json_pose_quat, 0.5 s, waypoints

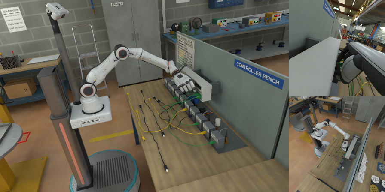R 820 -153 191, 39 -36 -85, -8 -93 36, 0, tips 20 54 152, 26 82 157, 9 64 89, -14 62 79, -32 59 72. Base. Camera 238 -1368 912, 15 87 -47, 97 -22 -11
{"arm": {"position": [0.820, -0.153, 0.191], "rotation": [0.186, 0.961, -0.004, 0.204], "gripper": 0.000, "thumb": [0.020, 0.054, 0.152], "index": [0.026, 0.082, 0.157], "middle": [0.009, 0.064, 0.089], "ring": [-0.014, 0.062, 0.079], "little": [-0.032, 0.059, 0.072]}, "base": [0.000, 0.000, 0.000]}

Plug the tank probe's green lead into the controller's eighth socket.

{"arm": {"position": [0.827, -0.149, 0.190], "rotation": [0.186, 0.961, -0.002, 0.203], "thumb": [0.027, 0.071, 0.144], "index": [0.030, 0.063, 0.146], "ring": [-0.015, 0.062, 0.078], "little": [-0.031, 0.060, 0.072]}}
